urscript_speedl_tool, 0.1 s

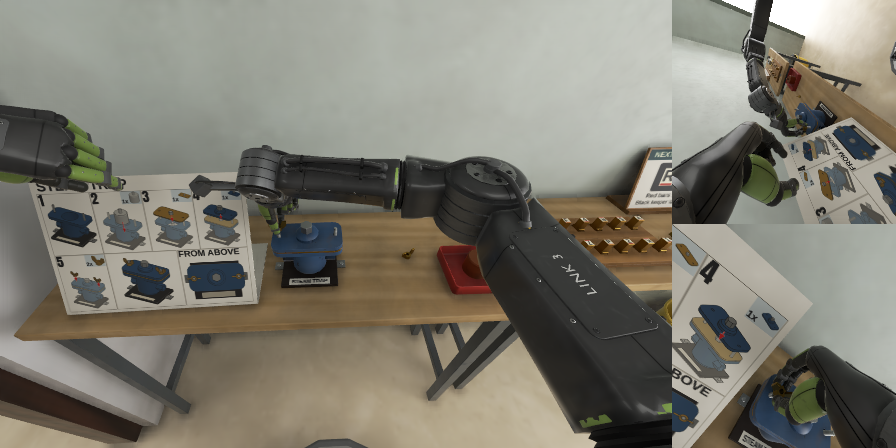R -132 408 431, 0 100 -1, -8 1 100, 10, tips 15 33 124, 25 57 125, 7 59 125, -10 43 56, -22 42 51. L -336 213 305, -3 81 58, -100 0 -5, 20, tips 15 -22 125, 15 -71 125, 7 -44 74, -10 -40 66, -22 -39 59. Base. Head -2 43. Camera 558, 0 68 73, 100 0 0

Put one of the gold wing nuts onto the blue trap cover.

speedl(in_tool([0.000, 0.002, 0.022, 0.00, 0.00, 0.00]), a=5) # right
rq_move(255) # right
set_thumb([0.000, 0.000, 0.000]) # right
set_index([0.000, 0.000, 0.000]) # right
set_middle([0.000, 0.000, 0.000]) # right
set_ring([0.000, 0.000, 0.000]) # right
set_little([0.000, 0.000, 0.000]) # right
speedl(in_tool([0.000, 0.000, 0.000, 0.00, 0.00, 0.00]), a=5) # left
rq_move(203) # left
set_thumb([0.000, 0.000, 0.000]) # left
set_index([0.000, 0.000, 0.000]) # left
set_middle([0.000, 0.000, 0.000]) # left
set_ring([0.000, 0.000, 0.000]) # left
set_little([0.000, 0.000, 0.000]) # left
set_base([0.000, 0.000, 0.00])
set_head([0.00, 0.00])
